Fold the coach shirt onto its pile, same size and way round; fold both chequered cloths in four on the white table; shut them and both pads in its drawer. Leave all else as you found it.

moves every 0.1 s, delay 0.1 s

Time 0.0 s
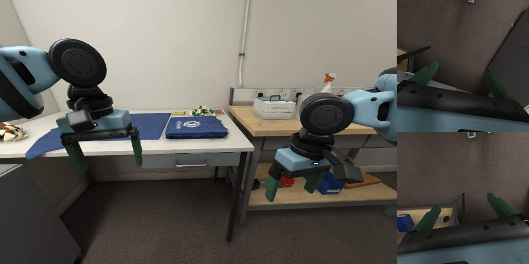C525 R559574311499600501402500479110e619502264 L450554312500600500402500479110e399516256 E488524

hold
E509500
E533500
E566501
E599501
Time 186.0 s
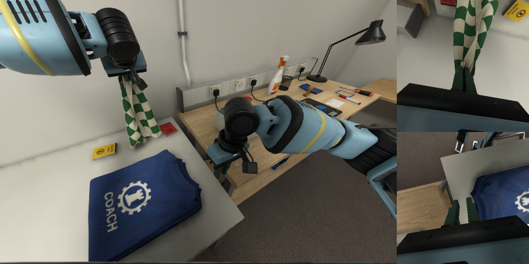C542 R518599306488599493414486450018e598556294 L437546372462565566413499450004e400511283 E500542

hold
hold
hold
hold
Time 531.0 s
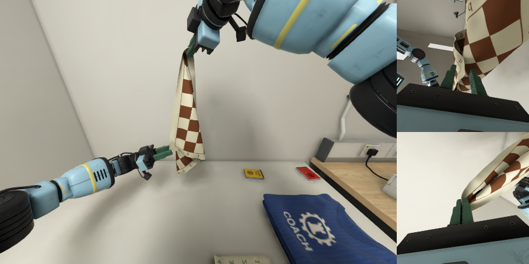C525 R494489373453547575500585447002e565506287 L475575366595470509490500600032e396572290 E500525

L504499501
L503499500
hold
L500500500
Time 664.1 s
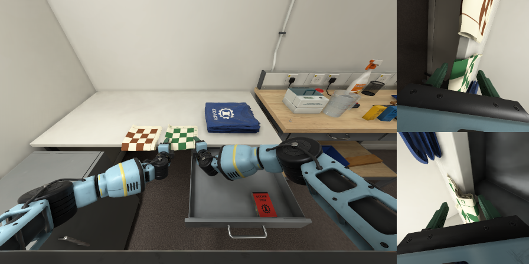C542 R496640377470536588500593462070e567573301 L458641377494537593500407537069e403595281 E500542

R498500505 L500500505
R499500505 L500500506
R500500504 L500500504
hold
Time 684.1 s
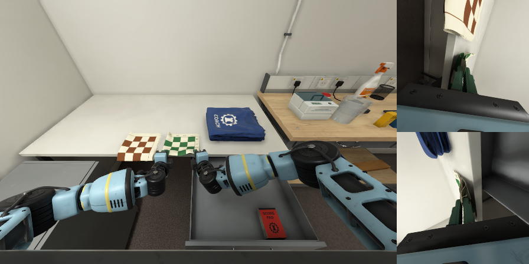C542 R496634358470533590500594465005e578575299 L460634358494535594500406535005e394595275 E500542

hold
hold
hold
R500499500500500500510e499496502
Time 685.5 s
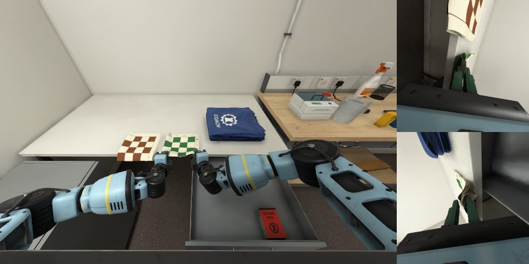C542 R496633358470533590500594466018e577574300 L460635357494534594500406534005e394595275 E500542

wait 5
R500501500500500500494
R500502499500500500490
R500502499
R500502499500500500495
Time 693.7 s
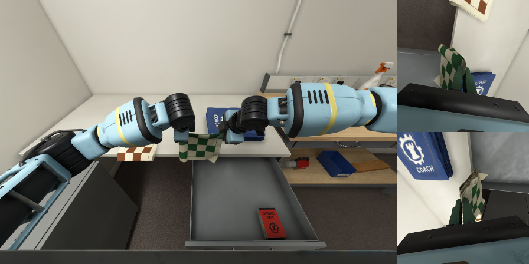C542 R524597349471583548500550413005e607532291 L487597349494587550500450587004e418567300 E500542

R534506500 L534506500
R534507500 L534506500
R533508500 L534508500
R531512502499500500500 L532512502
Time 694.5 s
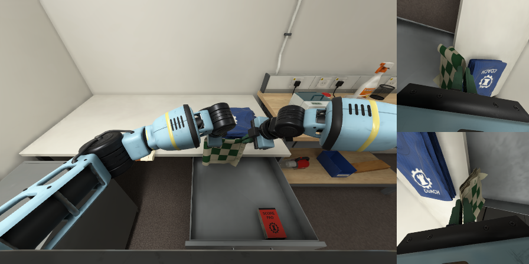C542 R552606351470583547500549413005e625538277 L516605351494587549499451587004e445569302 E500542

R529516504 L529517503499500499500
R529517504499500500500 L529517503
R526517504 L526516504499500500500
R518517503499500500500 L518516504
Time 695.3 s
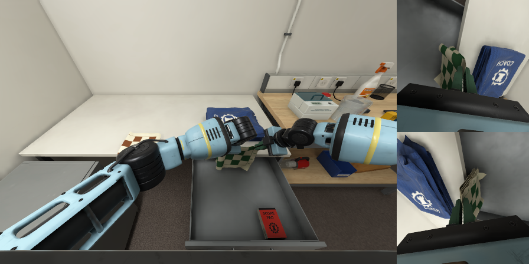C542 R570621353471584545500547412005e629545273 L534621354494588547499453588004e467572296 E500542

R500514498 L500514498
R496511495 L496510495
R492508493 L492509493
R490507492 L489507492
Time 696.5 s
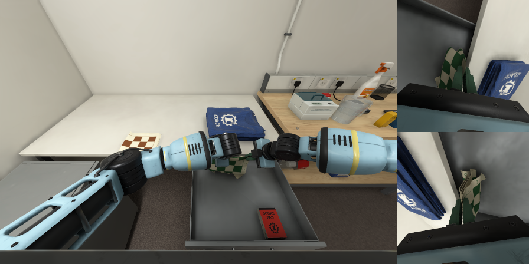C542 R558630346471584545500547412005e627550276 L522630346495588547499453588004e450581297 E500542

R484503491e495501506 L484503491
R484502491e495503506 L484503492
R484502492e495504505 L484502492e482500501
R484503491e494505506 L484503491
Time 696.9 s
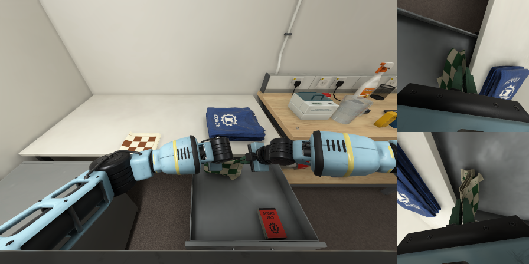C542 R551631342471584545500547412005e625551278 L515631342495588547499453588004e442583297 E500542

R484502492e494504505 L484502491
R486503492500500500500e494504505 L486504492
R488501494e495503505 L488501494
R492503495e496503504 L491502495
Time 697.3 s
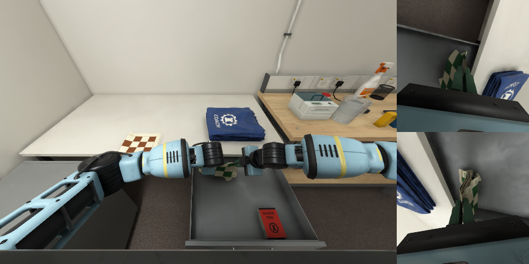C542 R545632339470584545500547412005e622553281 L508632339495588547499453588004e435584297 E500542

R494502496 L494501496
R496499498 L497499499
hold
L500500500
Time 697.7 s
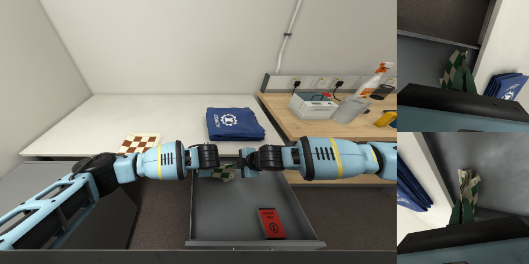C542 R542633337471584545500547412005e621554282 L505633337494588547499453588004e432584296 E500542

hold
hold
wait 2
R500497498499500500500 L500497498498500500500
R500493496497500500500 L500493496497501500500
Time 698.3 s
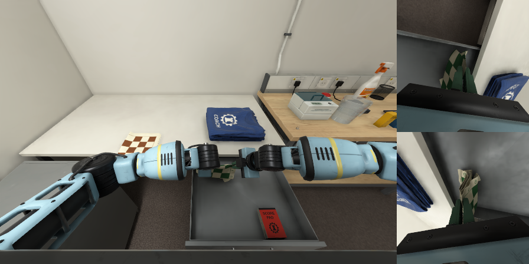C542 R542633337470584545500547412005e621554282 L505633337494588547499453588004e432584296 E500542

R501489494496500500500 L500488494496501500500
R501486492494500500500 L500486492495500500500
R501482490493500500500 L500482490493500500500
R500480488492500499500 L501481488492500500500
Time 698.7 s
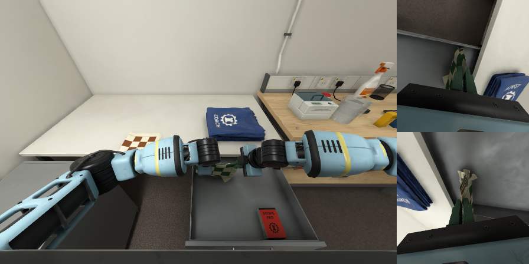C542 R542627334470587539500541409005e622550281 L505627334495591541500459591004e432582297 E500542

R500484483491500499500 L500484484492500500500
R500490478491500500500 L500490479491500500500
R501496475491500500500e504493496 L500496475491500500500e500496502
R501498474491499500500e503494496 L501498473491500500500e499491504
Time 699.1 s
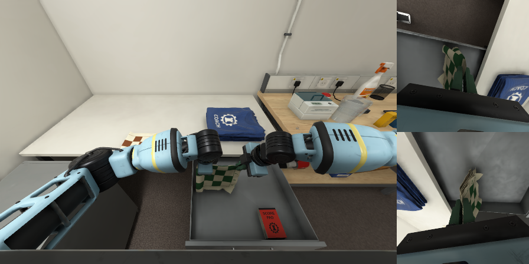C542 R542621325471592527500528404005e624545279 L506621325495596528500472596004e432580298 E500542

R500499472490500500500e504496496 L500499472490500500500e498489504
R500500472490500500500e504498496 L500500473490500500500e498489504
R501500472490500500500e503498496 L500500472490500500500e499489504
R500500472491500500500 L500499472490500500500e499490504
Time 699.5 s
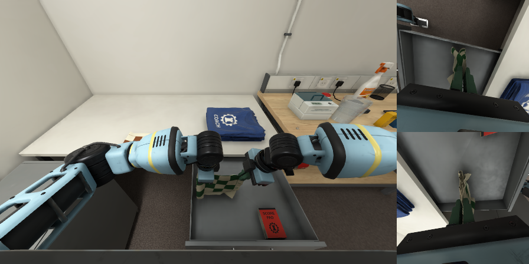C542 R542621313470595514500514401005e625543277 L505621313495599514500486599004e431575300 E500542

R500499472491500500500 L500499472491500500500e499489503
R500500472490500499500 L500499472491499500500e499490503
R500499473490500500500 L500499473490499500500e500496501
R501500472491500500500 L500500473490500500500
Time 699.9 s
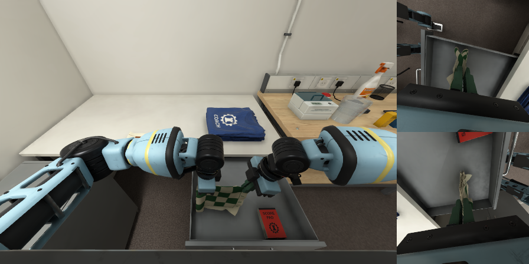C542 R542621302471596503500503400005e626543276 L505621302495600503499497600004e431572301 E500542

R501499472491500500500 L501498472491501500500
R500499473491500500500 L501498473491500500500e501500500
R500499476491500500500 L500499476491500500500e500494502
R500499479492499500500 L500499480493500500500e500496501
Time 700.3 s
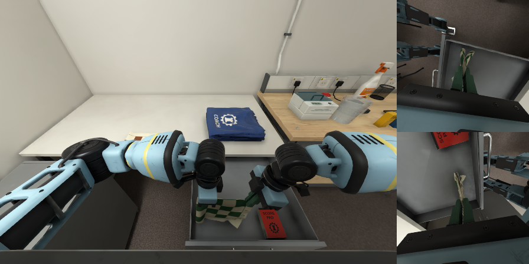C542 R542620291470595491500490400005e628544275 L506620290495599490500510599004e431573301 E500542

R500499484494499500500 L500500485495500500500e500501500
R500499489496500500500 L500500488496500500500
R500500494 L500500494
L501499499499500500500
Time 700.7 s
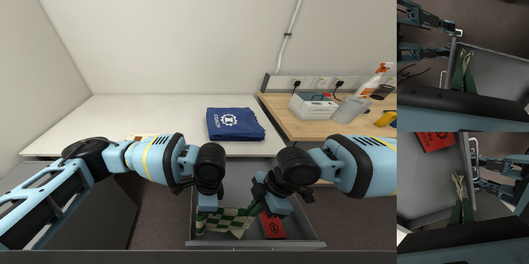C542 R542620284470594483500483402005e629544274 L505620284495598483500517598004e431573301 E500542

hold
L500500500
hold
hold
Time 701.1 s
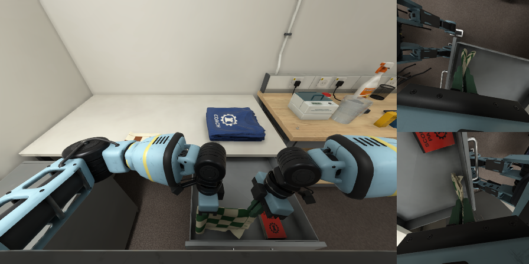C542 R542620284470594483500483402005e629544274 L506620284495598482500518598004e431573301 E500542

hold
hold
hold
hold
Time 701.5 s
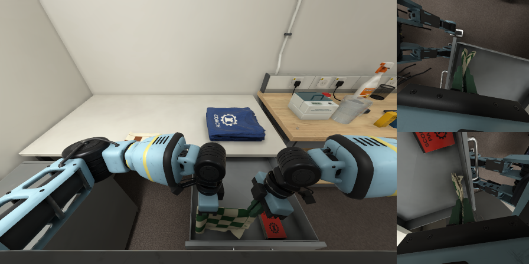C542 R542620284470594483500483402005e629544274 L506620284495598482500518598004e431573301 E500542

hold
hold
hold
hold
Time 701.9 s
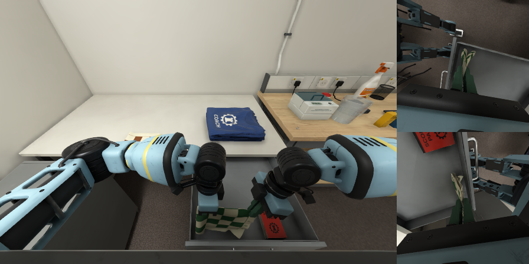C542 R542620284470594483500483402005e629544274 L506620284495598482500518598004e431573301 E500542

hold
hold
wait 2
R500502499 L500502499
R500503499 L500504498
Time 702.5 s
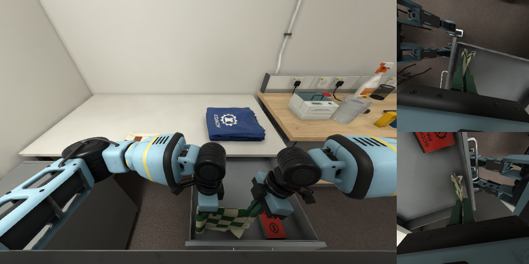C542 R542620284470594483500483402005e629544274 L506620284495598482500518598004e431573301 E500542

R500505498 L500506497
R500507498500500499500 L500507497
R500509497 L500509498
R500510499 L500510499
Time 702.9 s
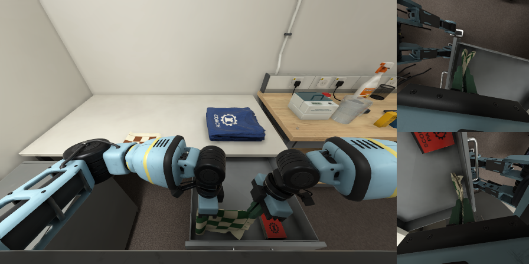C542 R542622284471594483500483402005e628545274 L506622283495598482500518598004e431574300 E500542

R500509504499500500500 L500509504
R500506509498500500500 L499507509499500500500
R500505511 L499505511498500499500
R500506511498500500500 L500505511
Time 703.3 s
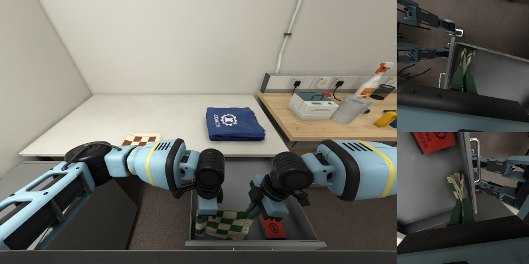C542 R542626285471594482500481402005e627547276 L506626285495598482500518598004e431576300 E500542

R500506511 L500506511498499500500
R500507511498500500500 L500507511
R500508512e494501507 L500508512498500500500
R500509513498500500500e493501507 L500509513498501500500
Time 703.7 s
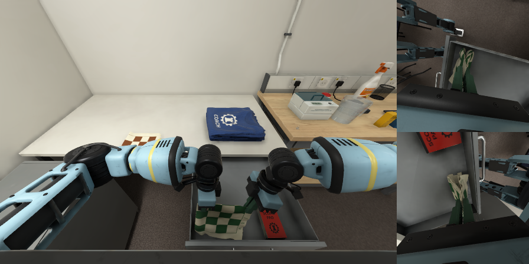C542 R542629290471594479500479402005e625548278 L506629290495598479499521598004e430577299 E500542

R500509514498500500500 L499510514498500500500
R500509514498500500500 L500509513498500500500
R500510512497500500500 L500510513498500500500
R500509512 L500509513498500500500
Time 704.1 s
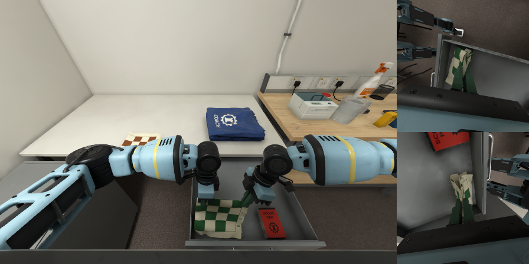C542 R542633297471593477500476403005e622551282 L506633296495597475500525597004e431578299 E500542

R500508512498500500500 L500508512
R499507510 L500507509499500500500
R500505507499500500500 L500505507499500500500
R500503505499500500500 L500504505
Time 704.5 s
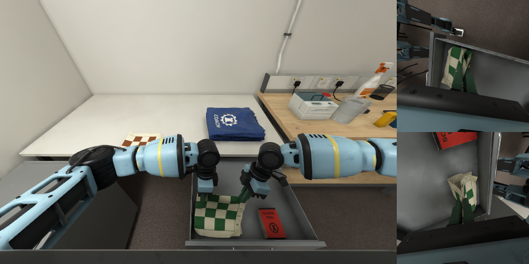C542 R542636301471592474500473404005e620552283 L506636300495596474500526596004e432579299 E500542

R500501503
hold
L500500500499500500500
hold
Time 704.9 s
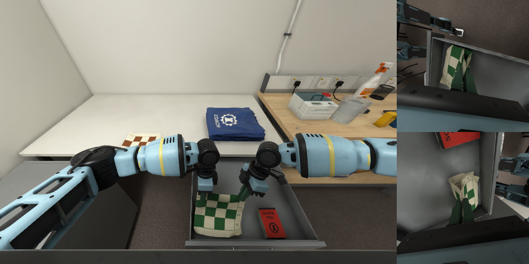C542 R542637302471592474500473404005e619553284 L506637302495596473500527596004e433579299 E500542

hold
R500502502 L500502502
R500504504499500500500 L500504504
R500507506 L499506506499500500500
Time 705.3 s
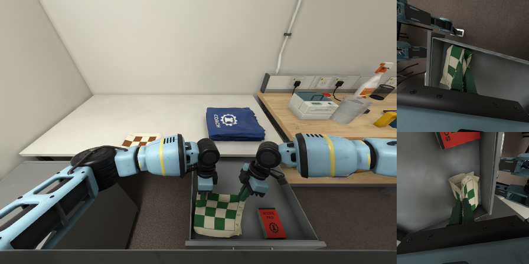C542 R542638303471592474500473404005e619553284 L506638302495596472500528596004e433579299 E500542

R500508508498500500500 L499508508
R499510509498500500500 L500510510498500500500
R499511511498500500500 L500511511
R500513512498500500500e491506507 L500512512498500500500
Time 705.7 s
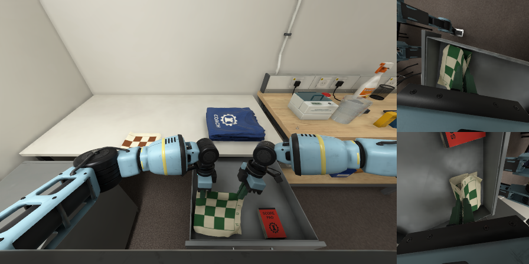C542 R542642306471591471501470405005e615557286 L505642306495595470500530595004e435581298 E500542

R500512512498501500500 L500513512
R500512512498501500500 L499512512498500500500
R499512511498500500500 L500511512498500500500
R499512511498500500500 L500512512
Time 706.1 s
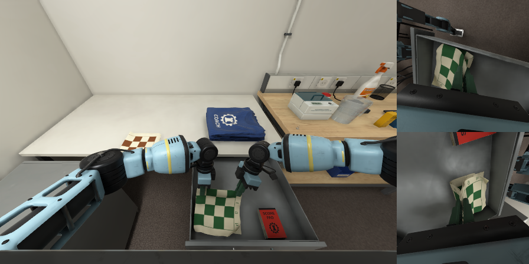C542 R542647311471590469500467406005e611560289 L505647311495594467500533595004e439582297 E500542

R500512512 L500513512499500500500
R500512511499500500500 L500512511499500500500
R500512509499500500500 L500512509499500500500
R500512508498500500500 L499512508499500500500
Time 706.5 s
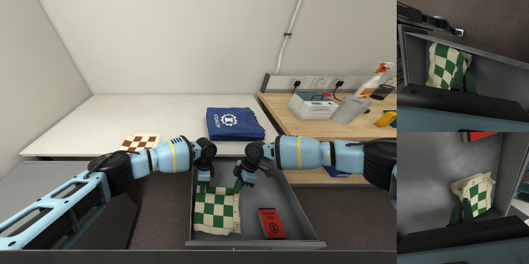C542 R542651315471590467500466406004e608563290 L505651315495594466500534594004e442583297 E500542

R500512509 L499513508
R499512509499500500500 L500512509499500500500
R500512509499500500500 L500512509499500500500
R500512508e488507505 L500512509499500500500
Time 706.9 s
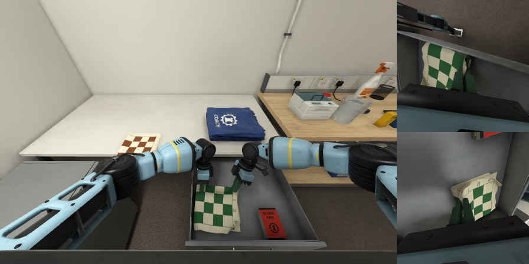C542 R542657319471589465500464407004e604567292 L505657319495593464500536593004e447585295 E500542

R500512508499500500500 L500512508499500500500
R499510508499500500500 L500510508499500500500
R500510507 L500509507499500500500
R500508506499500500500 L500507506
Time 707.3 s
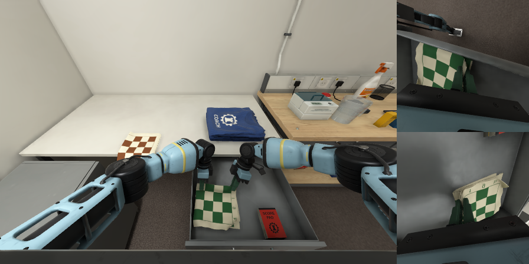C542 R542662323471589464500462407004e599571293 L505662323495593462500538593004e453586294 E500542

R500506505 L500507504499500501500
R500505503499500500500 L500505503
R500504502 L500503502
L499502502
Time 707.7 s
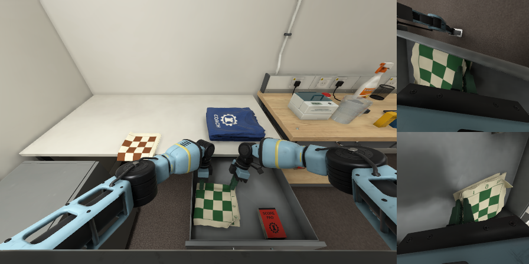C542 R542664325471588462500461408005e596573294 L505664324495592461499539592004e460586292 E500542

R500503501 L500501501
hold
hold
L500499501
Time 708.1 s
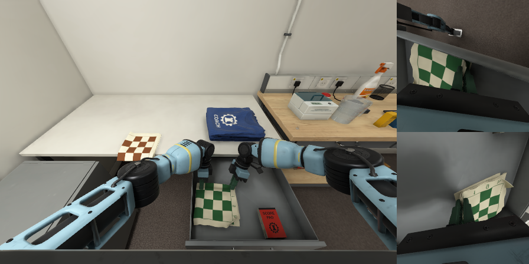C542 R542665325471588462500460408005e596574294 L505665325494592461500539592004e461586292 E500542

R501501501501500500500 L500498502
R501500503502500500500 L500497503501499499500
R501500503503500500510 L501497504501499499510
R500499503502500500503 L500497504501500500504
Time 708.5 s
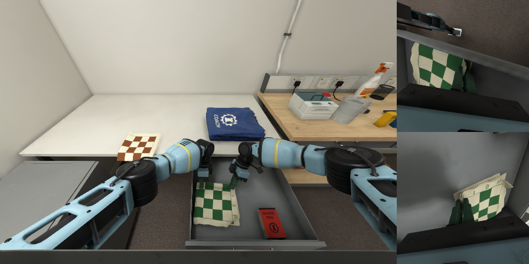C542 R542664326471588463500461408006e596574294 L505664326495592462499538593004e460586292 E500542

R500498502502500500500 L501497502501500500508
R500497502 L500498501
R500498501501500500517 L500498500501500500515
L500498501
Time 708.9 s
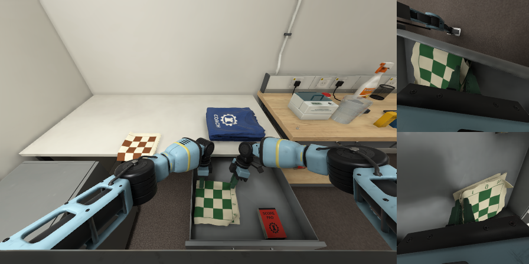C542 R542663326471589465500464407012e597573294 L506663326495593463499537593023e459585293 E500542

R500499501501500500514 L500499502501500500503
R500498503504500500500 L500499503503500500500
R500498505507500500500 L500498505506500500500
R500498507509500500500 L499498506509500500500
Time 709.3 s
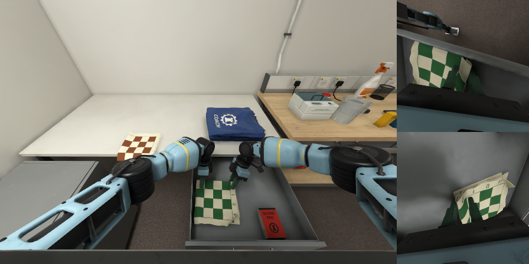C542 R542663328471591470501469405026e599571294 L505662328495595468499532595026e456585294 E500542

R500498508510500500500 L500498507511500500500e480496507
R500497509511500500500e508489499 L500497509511500500500
R501497509511500500500 L500496509511500500500
R501495509511500500500 L500495509511500500500
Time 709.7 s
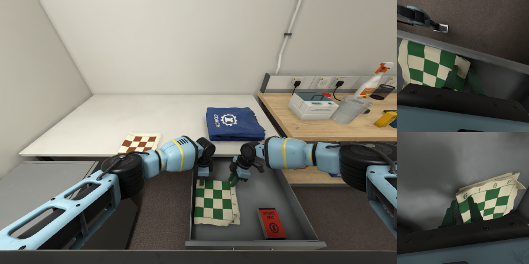C542 R542661332471595485500485401026e602567293 L505661332495599484499516599026e448583296 E500542

R500495507511500500500 L500495508511500500500
R500492508512500500500 L500492509511500500500
R500490508512500500500 L500490508511500500500
R500490507511500500500 L500489507511500500500
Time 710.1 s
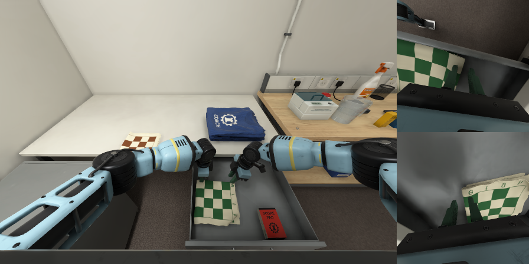C542 R542659334471596499501500400026e605564292 L505658335495600499499501600026e444582297 E500542

R500488506510500500500 L500488506511500500500
R500485502509500500500e509485497 L500484502509500500500
R500481498508500500500e511483496 L500481497507500500500
R500482495506500500500e510487495 L500482496506500500500
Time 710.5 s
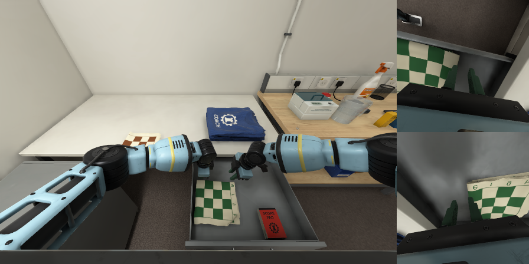C542 R542653336471595513501514401026e609559291 L505652336495599513499487599026e439578299 E500542

R500484496505500500500e509490495 L500484496505500500500
R501488497503500500500 L500487497503500500500
R501492498502500500500 L500492497502500500500
R500496499
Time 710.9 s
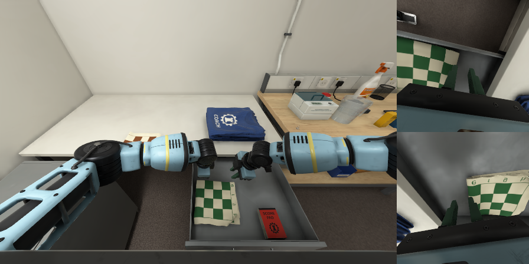C542 R542646334471594519501520402026e613554289 L505645334495598520499480598026e436575300 E500542

L500499500
hold
hold
R499501495499500500500 L498497499501500499500
R497501490497500499496 L495494497503501499503
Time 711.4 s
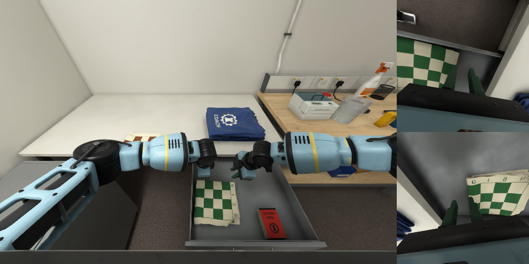C542 R542645334471594520501521402026e613554288 L505645334495598521499479598026e434574300 E500542

R496502485495500498500 L492491496505501498500e484492501
R494503480494500498494 L490488495506501497503
R493504474493501498500 L487485495508502496500
R492505470492501497495 L485484493509502496503
